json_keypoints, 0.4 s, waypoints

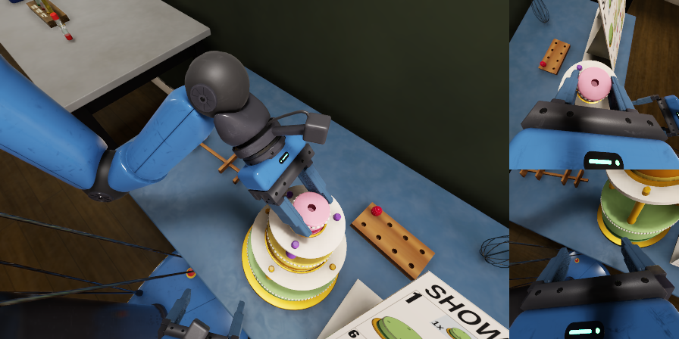R 227 -90 154, 42 57 -71, 81 -59 0, 94. L 430 -52 319, 33 -64 -70, -89 -46 0, 53. Base. Camera 302 -142 669, 20 47 -86, 91 -42 -2
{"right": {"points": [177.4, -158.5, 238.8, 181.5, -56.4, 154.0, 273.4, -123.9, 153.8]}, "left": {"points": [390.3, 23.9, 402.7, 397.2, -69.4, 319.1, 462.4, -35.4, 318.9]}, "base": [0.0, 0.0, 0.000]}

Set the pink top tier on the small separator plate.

{"right": {"points": [177.3, -158.5, 238.9, 181.4, -56.4, 154.0, 273.3, -123.9, 153.8]}, "left": {"points": [390.1, 24.0, 402.3, 390.4, -72.8, 318.7, 468.8, -31.9, 318.4]}, "base": [0.0, 0.1, 0.000]}
